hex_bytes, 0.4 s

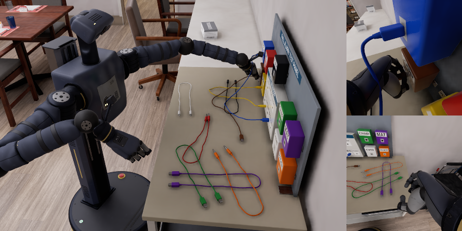R -141 717 823, 26 86 43, 85 0 -53, 14, tips 18 26 107, 18 67 108, 6 43 75, -10 40 67, -21 39 59. L 464 892 1649, 50 87 -6, -16 2 -99, 4, tips 16 -35 106, 18 -62 109, 6 -45 63, -10 -43 56, -22 -42 51. Base. Camera 941, -2 57 82, 100 4 0

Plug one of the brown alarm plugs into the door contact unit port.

800800800800800800D948008008008008008008008008008008008008008008007F77FC7F7800800800ECE7F484B81D7F37AB822800800800800800800800800800800800800
